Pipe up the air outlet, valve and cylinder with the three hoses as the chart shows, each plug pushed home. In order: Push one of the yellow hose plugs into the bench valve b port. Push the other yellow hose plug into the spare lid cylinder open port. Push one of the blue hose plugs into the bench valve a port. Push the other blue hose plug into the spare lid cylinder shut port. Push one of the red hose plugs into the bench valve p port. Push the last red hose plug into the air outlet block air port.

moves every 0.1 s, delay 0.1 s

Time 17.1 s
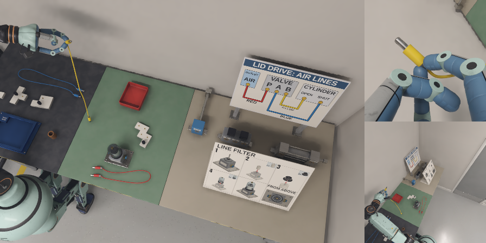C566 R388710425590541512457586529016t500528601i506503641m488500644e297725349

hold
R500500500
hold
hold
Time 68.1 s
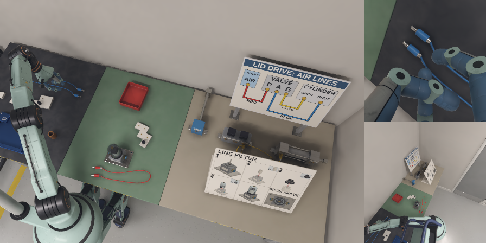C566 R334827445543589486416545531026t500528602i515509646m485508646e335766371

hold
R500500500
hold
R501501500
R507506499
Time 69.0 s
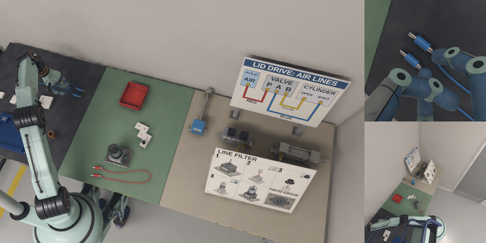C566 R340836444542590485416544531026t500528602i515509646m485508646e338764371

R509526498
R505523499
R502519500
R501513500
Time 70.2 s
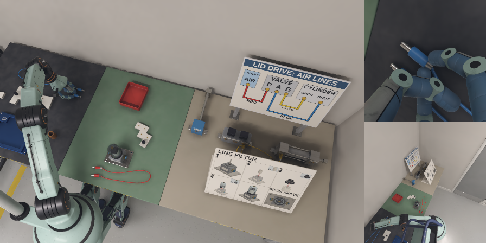C566 R344846443542590486416544531022t500528601i512506645m487506645e340765372

Rt500500501i482491489m518491489
hold
Rt500500502i485496490
Ri486501493m514502493
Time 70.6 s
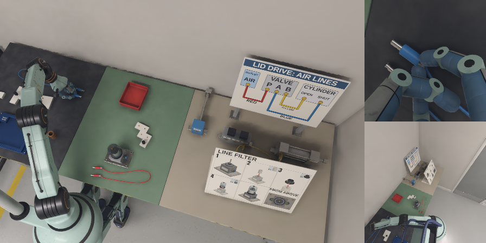C566 R343848444542590486416544531017t500528602i509496640m490496641e340766373

Ri487502494m513503495
hold
hold
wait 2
R505491498501503501500
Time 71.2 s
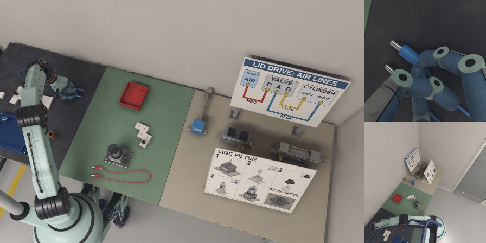C566 R343848444542590486416544531017t500528602i509496640m490496640e340766373

R508475497503507502500
R511458496507512503500i486499493m514500494
R513449493510517503500i486496491m515497492
R517444491512520503500i485495490m515495490
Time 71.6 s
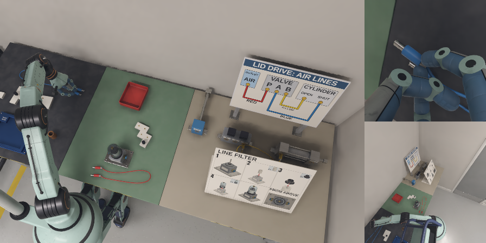C566 R348832441536593488421537549016t500528602i509498641m490499642e345755366

R519443490513521504500i484495489m516494490
R521444488515521505500
R523447486516521505500t500500498i485496490m516496490
R526449485516522506500
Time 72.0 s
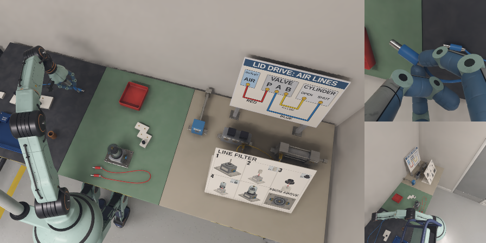C566 R356811437528596498437520575017t500528602i509495640m490496641e351743356

R529453486517522506500
R534455486518522505500
R538458485518521504500
R541464485517521504500
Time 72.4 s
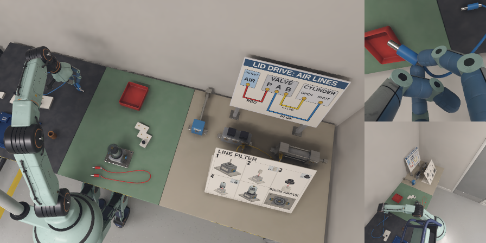C566 R369790431522596516466492594018t500528601i509494639m490495640e358730337

R545467485517521504500
R548471484517521503500
R550474483516522502500
R551478483515522502500
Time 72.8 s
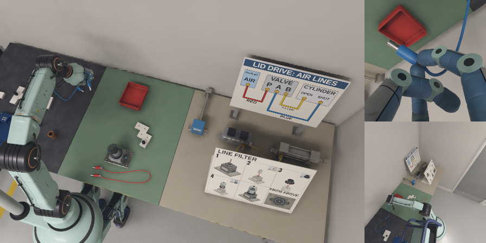C566 R392774424525590535502464593018t500528601i509494639m490495640e361722317

R554481482515523503500
R554484480515523503500
R554486480515523503500
R553489480516524503500
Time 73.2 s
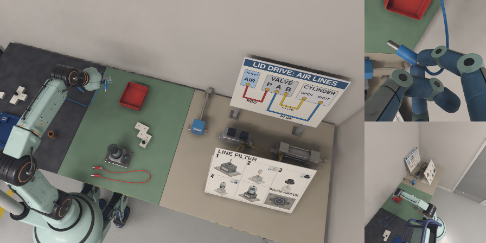C566 R414767417533584544531447579018t500528601i509494639m490495640e360721310

R553493481516524503500
R554495481516523503500
R554498482516523502500
R554501482516523502500
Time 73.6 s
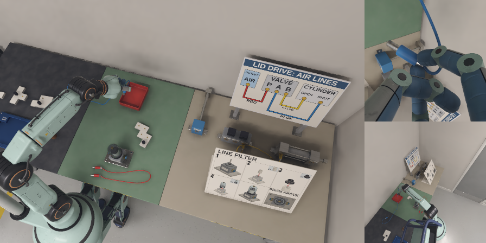C566 R438764408545574550558433547018t500528601i509494639m490495640e358720307

R555504483517522502500
R555507483518521501500
R555510482517520500500
R554513482517519499500
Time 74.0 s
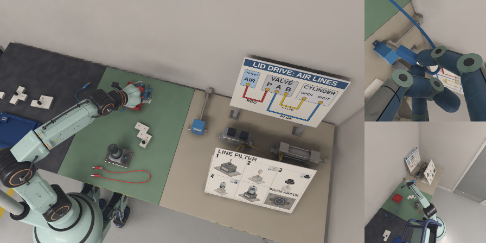C566 R462765400559563551569428507018t500528601i509493639m490495640e360721310

R551514483516517498500
R531510489510510499500
R510505496503504499500
hold
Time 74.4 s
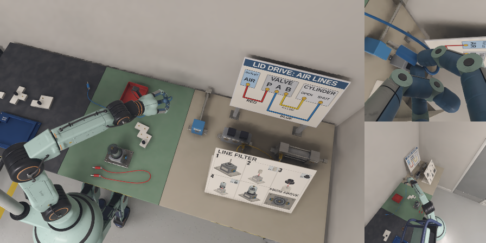C566 R480769394569553549568429480018t500528601i509493639m490495640e366722314

hold
R500501501500500500500
R503501499501501500500
R520508492507506499500
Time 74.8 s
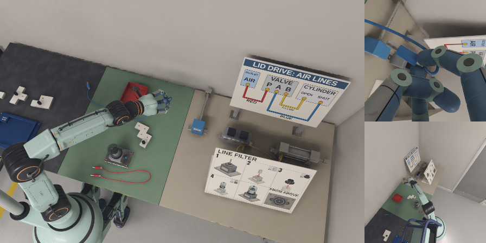C566 R480769394571552548567429479018t500528601i509493639m490495640e366722314

R540516484513512498500
R549522479516515497500
R548524477516515496500
R545527475516514496500
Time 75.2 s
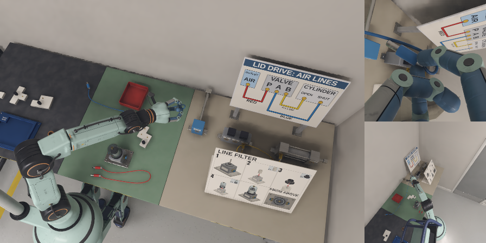C566 R497776387580541544559433455018t500528601i509493639m490495640e373724318

R545531474517514496500
R544534474518515497500
R543537473519515498500
R541539473520515500500
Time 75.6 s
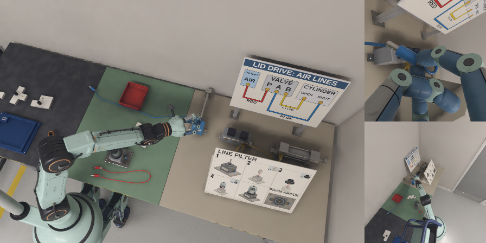C566 R517789376590527534544447428018t500528601i509493639m490495640e388730323

R539540475520515503500
R537542476521514505500
R535543478522514507500
R534544481523514509500
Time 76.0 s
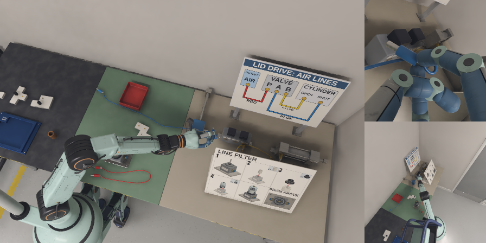C566 R534807364594524522528475407018t500528601i509493639m490495640e405741327

R532545483523514511500
R527540487521511510500
R522534491517509509500
R516525494511506506500
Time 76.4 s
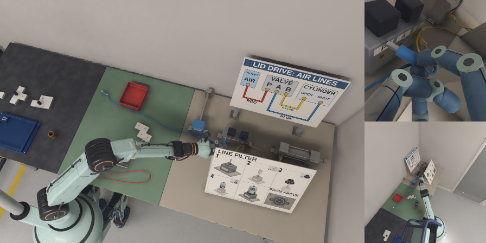C566 R548827357593534513510513401018t500528601i509493639m490495640e421757329

R511517497506503503500
R506508499503501502500
R502503500
hold
